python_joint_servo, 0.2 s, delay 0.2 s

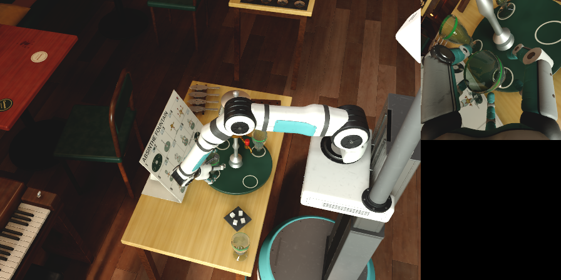R joints -13 75 78 -47 66 -26, 565 -52 109, -20 -74 -64, 17 62 -77, 103, tips 0 -65 147, 55 -18 147, 34 46 147, -34 46 147, -54 -18 147. Torso joints 853. Base. Camera 204 952 1609, 21 -59 -78, -96 -27 -5
arm.servo_j([-0.234, 1.307, 1.364, -0.829, 1.150, -0.449])
arm.gripper.move(0.103)
arm.move_thumb(0.000, -0.065, 0.147)
arm.move_index(0.055, -0.018, 0.147)
arm.move_middle(0.034, 0.046, 0.147)
arm.move_ring(-0.034, 0.046, 0.147)
arm.move_little(-0.054, -0.018, 0.147)
torso.move(0.853)
base.move(0.000, 0.000, 0.000)

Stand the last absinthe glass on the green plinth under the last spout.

arm.servo_j([-0.319, 1.276, 1.340, -0.758, 1.214, -0.475])
arm.gripper.move(0.104)
arm.move_ring(-0.034, 0.047, 0.146)
